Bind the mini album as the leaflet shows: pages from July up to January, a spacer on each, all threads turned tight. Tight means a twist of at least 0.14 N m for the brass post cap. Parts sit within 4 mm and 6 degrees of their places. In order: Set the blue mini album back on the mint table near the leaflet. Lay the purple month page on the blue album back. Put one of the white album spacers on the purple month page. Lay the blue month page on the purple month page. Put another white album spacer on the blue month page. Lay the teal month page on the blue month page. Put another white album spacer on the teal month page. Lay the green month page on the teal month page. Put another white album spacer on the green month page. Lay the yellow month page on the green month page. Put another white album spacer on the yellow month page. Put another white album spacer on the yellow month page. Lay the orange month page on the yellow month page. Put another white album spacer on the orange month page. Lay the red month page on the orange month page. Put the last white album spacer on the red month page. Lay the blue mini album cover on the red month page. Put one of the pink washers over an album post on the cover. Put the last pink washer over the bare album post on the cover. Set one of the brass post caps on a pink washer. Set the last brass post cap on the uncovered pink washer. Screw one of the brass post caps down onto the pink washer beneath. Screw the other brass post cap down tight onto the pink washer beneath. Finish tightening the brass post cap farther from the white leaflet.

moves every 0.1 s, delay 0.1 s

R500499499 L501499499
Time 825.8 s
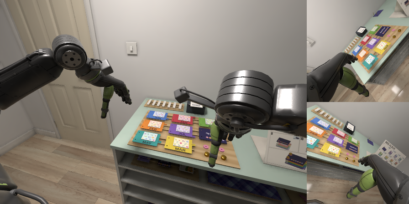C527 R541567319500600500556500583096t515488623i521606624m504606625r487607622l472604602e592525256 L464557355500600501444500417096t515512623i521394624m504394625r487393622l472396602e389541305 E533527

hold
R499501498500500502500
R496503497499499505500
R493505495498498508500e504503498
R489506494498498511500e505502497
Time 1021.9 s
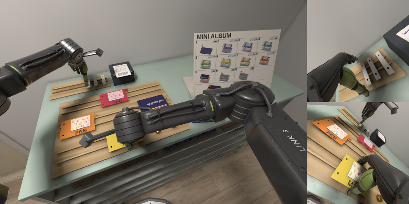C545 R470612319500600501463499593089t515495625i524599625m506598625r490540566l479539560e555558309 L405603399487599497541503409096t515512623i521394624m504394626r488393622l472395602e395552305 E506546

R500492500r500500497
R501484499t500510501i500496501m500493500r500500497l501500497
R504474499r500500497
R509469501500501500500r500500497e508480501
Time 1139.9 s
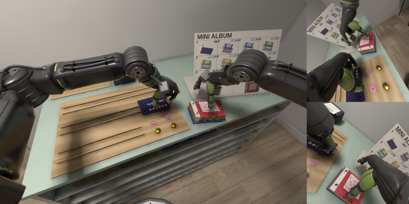C545 R545592353501600500478500597096t515488623i523604625m506606626r490540566l478539559e612553281 L505593342497600498419497442021t517478607i517428608m506456574r490460566l478461560e413552315 E506546

R445499506501496500500e467496531 L456499493501482501500
R446500506500496500500 L457499493501482500500
R447502505500496500500 L457500493501483500500
R449507505501496501500 L458499493501483501500
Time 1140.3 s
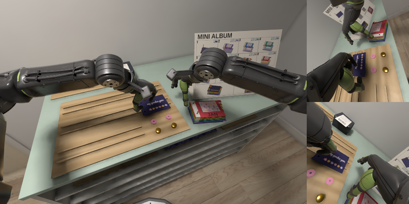C545 R522592356501600500472500596096t515488623i523604625m506606626r490540566l478539559e598552295 L486593339498600500438498422021t517478607i517428608m506456574r490460566l478461560e398551307 E506546

R452513504501496501500 L460499493501483501500
R460517504500496500500 L465499494501485501500
R469517503500497500500e475507510 L472499494500489501500
R479515502e483505506 L480499495500492501500
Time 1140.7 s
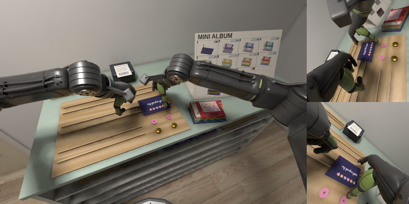C545 R502599358501600500466500594096t515488623i523604625m506606626r490540566l478539559e582555303 L470593337497600501458499409021t517478607i517428608m506456574r490460566l478461560e386551297 E506546

R487510501501499501500 L486499497500494501500
R494505500 L493500498500496501500
R499501499 L499499499
hold
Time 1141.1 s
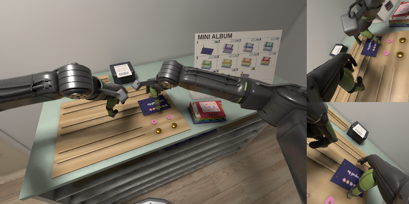C545 R497603359500600501465499594096t515488623i523604625m506606626r490540566l478539559e576557305 L464594336497600500466499406021t517478607i517428608m506456574r490460566l478461560e382551293 E506546

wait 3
L502499499
R502498499 L503499499
hold
R502499499
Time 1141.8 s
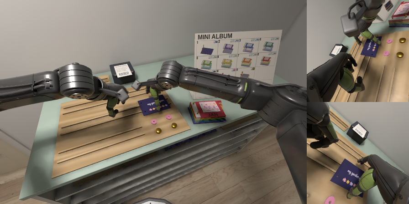C545 R497603359500600501465499594096t515488623i523604625m506606626r490540566l478539559e576558305 L465594336497600500465499406021t517478607i517428608m506456574r490460566l478461560e383551294 E506546

hold
hold
R502504500
R503510501
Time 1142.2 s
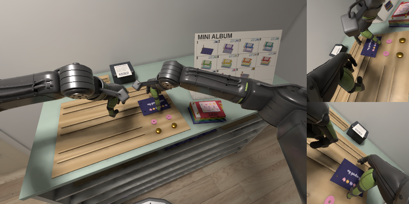C545 R497603359500600501465499594096t515488623i523604625m506606626r490540566l478539559e577558305 L465594336497600500465499406021t517478607i517428608m506456574r490460566l478461560e383551294 E506546

R502515501
R501515501
R501513499
R501509499
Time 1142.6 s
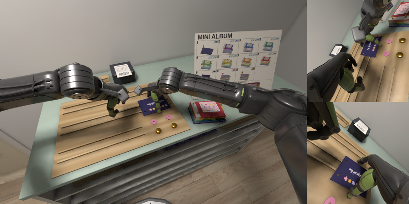C545 R498610360500600501465499594096t515488623i523604625m506606626r490540566l478539559e577561305 L465594336497600500465499406021t517478607i517428608m506456574r490460566l478461560e383551294 E506546

R501504499
hold
hold
Rt500511502i500489501m500488500
hold
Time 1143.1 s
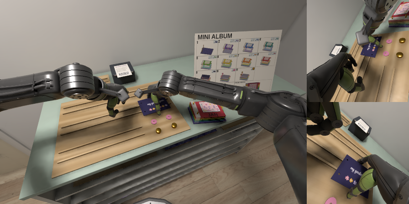C545 R498612360500600501465499594096t515488623i523604625m506606625r490540566l478539559e577563305 L465594336497600500465499406021t517478607i517428608m506456574r490460566l478461560e383551294 E506546

Rt500507501m500488500
Rt501505501i500501500m500503500
Rt501512503i500500501m500502501r500500498l501500498
Rt501517504i500497502m500500501r500500497
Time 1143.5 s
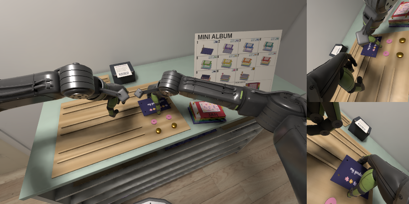C545 R498612360500600501465499594093t515491623i524599625m506599625r490540566l478539559e577563305 L465594336497600500465499406021t517478607i517428608m506456574r490460566l478461560e383551294 E506546

R501496499t500514503i499493502m500497501l501501497
R501489500i499490502m500494501r500500497
R502478500t500511501i499489502m500493500r500500497l501500498
R505469498500501500500l500500498
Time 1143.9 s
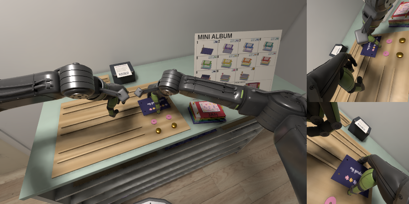C545 R498610360500600501465499594092t515495625i523602625m506602626r490540563l479540556e577562305 L465594336497600500465499406021t517478607i517428608m506456574r490460566l478461560e383551294 E506546

R516466496500503500500t500513502i500491502m500495500r500500497l500500498e513480497
R530469494500505500500
R541477492500506500500i500493501r500501497l500501498
R549488490500506500500
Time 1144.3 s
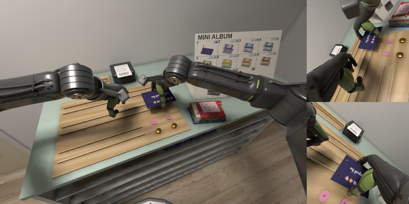C545 R505597359500600501469499595092t515493624i524600626m506601625r490540559l479540554e583555303 L465594336497600500465499406021t517478607i517428608m506456574r490460566l478461560e383551294 E506546

R552496490500506500500
R552499490500506500500i499492502r499501498l500501498e539498474
R551499490500507500500
R551499490500507500500
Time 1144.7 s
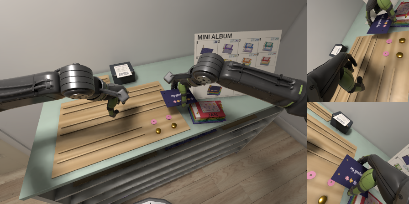C545 R526594355500600502478498597092t515494624i524600625m506601625r490541557l479541552e599554293 L464594336497600500465499406021t517478607i517428608m506456574r490460566l478461560e383551294 E506546

R551499490499506500500t501513502r500502499
R550499490499506500500
R546499491500506499500
R539499492500505499500e519498474
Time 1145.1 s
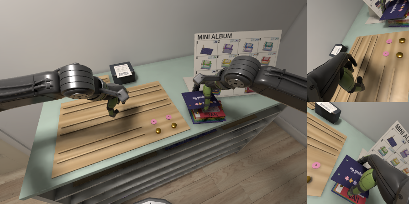C545 R549594351500600501488499599092t515494624i523601626m506601625r490543556l478542551e613554280 L464594336497600500465499406021t517478607i517428608m506456574r490460566l478461560e382551294 E506546

R530499494500504500500e514497479
R521499496e509497486
R512499497500501500500 Le499500500
R505499498
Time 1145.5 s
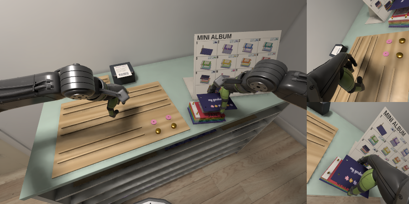C545 R562594348500600502493498600092t515494624i523601626m506601625r490543556l478542551e620553270 L464594336497600500465499406021t517478607i517428608m506456574r490460566l478461560e382551294 E506546

hold
R500500499
hold
R497499499
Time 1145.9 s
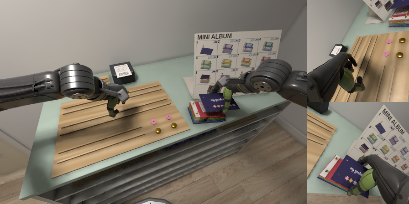C545 R564594348500600501494499600092t515494624i523601626m506601625r490543556l478542551e620553269 L464594336496600500465499406021t517478607i517428608m506456574r490460566l478461560e382551294 E506546

R491501499
R484504499500499501500
R480505498
R483506498
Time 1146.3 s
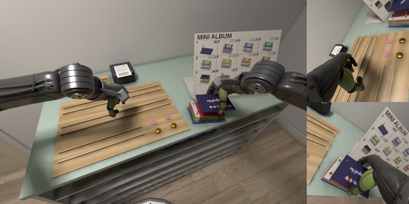C545 R559596348499600501493498600092t515494624i523601626m506601625r490543556l478542551e619553271 L464594336496600500465499406021t517478607i517428608m506456574r490460566l478461560e382551294 E506546

R490508498
R496508499500499501500
R499506499
R500506499
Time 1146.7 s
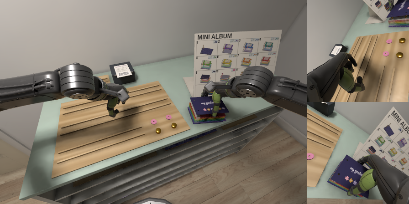C545 R555599347498600501492499600092t515494624i523601626m506601625r490543556l478542551e617555274 L464594336497600500465499406021t517478607i517428608m506456574r490460566l478461560e383551294 E506546

R500505499
R500503499
R500501499
hold
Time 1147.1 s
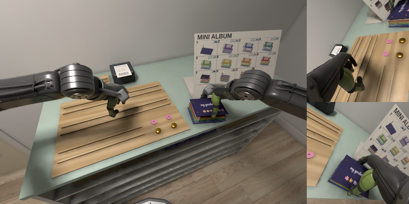C545 R555602347498600501492499600092t515494624i523601626m506601625r490543556l478542551e617556274 L464594336497600500465499406021t517478607i517428608m506456574r490460566l478461560e382551294 E506546

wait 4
R499499500
Rt500512502i499491502
hold
hold
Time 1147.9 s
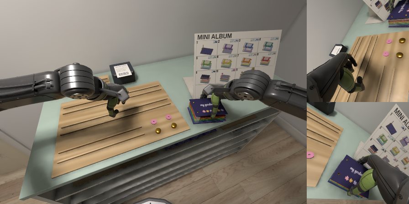C545 R555602348498600501492499600092t515494624i523601626m506601625r490543556l478542551e617556274 L464594336497600500465499406021t517478607i517428608m506456574r490460566l478461560e383551294 E506546

R500500499 L507499500
R500501499 L516499501
R500502499 L525499503
R500502499 L532499504500500499500
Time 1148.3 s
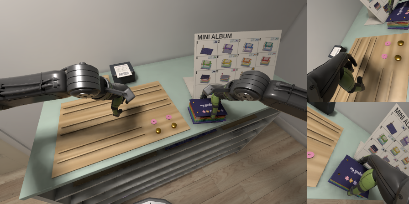C545 R555602348498600501492499600092t515494624i523601626m506601625r490543556l478542551e617556274 L469594337496600500465499406021t517478607i517428608m506456574r490460566l478461560e385551297 E506546

R500501499 L540499504499501499500
R500500499 L546500505e541497529
L549504506
L549508506500500500500
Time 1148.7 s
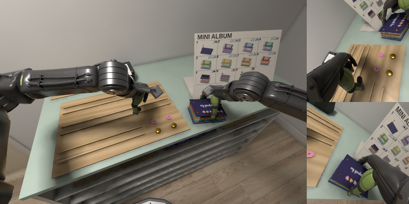C545 R555603347498600501492499600092t515494624i523601626m506601625r490543556l478542551e617557274 L487594339497600499464498407021t517478607i517428608m506456574r490460566l478461560e400550309 E506546

L545516505
L540521504500500499500
L532523503
L523521503500500499500
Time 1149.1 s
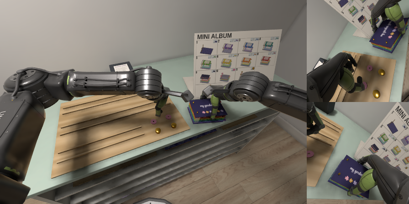C545 R555603347498600501492499600092t515494624i523601626m506601625r490543556l478542551e617557274 L506602342497600499464498407021t517478607i517428608m506456574r490460566l478461560e419554317 E506546

L516517502
L511512501e512503502
L505506500e506500501
hold
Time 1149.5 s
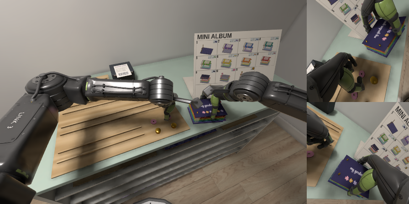C545 R555603347498600501492499600092t515494624i523601626m506601625r490543556l478542551e617557274 L513609343497600498464498407021t517478607i517428608m506456574r490460566l478461560e427558319 E506546

hold
hold
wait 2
Rt499512502i500491502m501495501 L498499499
L497499499
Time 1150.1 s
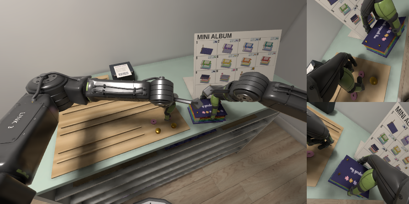C545 R555603347498600501492499600092t515494624i523601626m506601625r490543556l478542551e617557274 L513609343498600499464498407021t517478607i517428608m506456574r490460566l478461560e428558319 E506546

hold
hold
hold
Rt500506501i500495501m500498500 L498503499501499500500
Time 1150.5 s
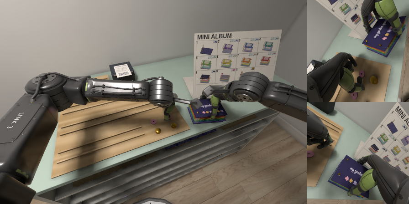C545 R555603347498600501492499600092t514493624i524600626m507601626r490543556l478542551e617557274 L513609343498600499464498407021t517478607i517428608m506456574r490460566l478461560e427558319 E506546

R499498499t500501500i499500500m499500500 L497508498502498500500
Rt500498500i500502500m500502500 L497512498502498500500
Rt500497499i500504499m500504500 L497513499501498500500
L498511499
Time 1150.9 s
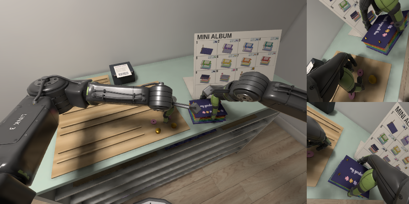C545 R555603347498600501492499600096t514491624i524602625m506602626r490543556l478542551e617557274 L512614342498600501467500406021t517478607i517428608m506456574r490460566l478461560e427561319 E506546

R499497499t500497499m500502500r500499502l500499501 L499507499
R499492499t501498500r500498504l500499503 L500503499
R500485499i500501500m500501500r500497505l500499503
R505477499r500499506l501499505 L499500499i499500500
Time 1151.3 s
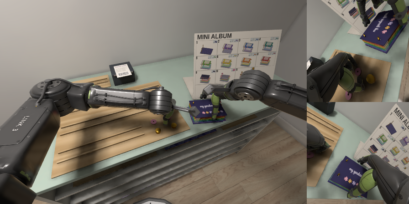C545 R555601347498600501492499600096t514488623i524605625m507605626r490542558l478541553e617556274 L512616342498600501467500406021t517478607i517428608m506456574r490460566l478461560e427563318 E506546

R512473499
R527481499499500499500r500500504l500500503
R540492499l500500502
R547497498r500500502l500500502
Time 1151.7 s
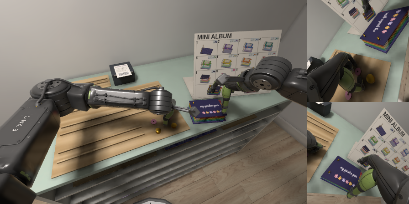C545 R564593347499600501492499600096t515489623i524604625m507606626r490541564l478540557e620553270 L512617342498600501467500406021t517478607i517428608m506456574r490460566l478461560e428563318 E506546

R549499498500500499500r500500502
R549499498
R545498499500499499500l500499501
R539499499
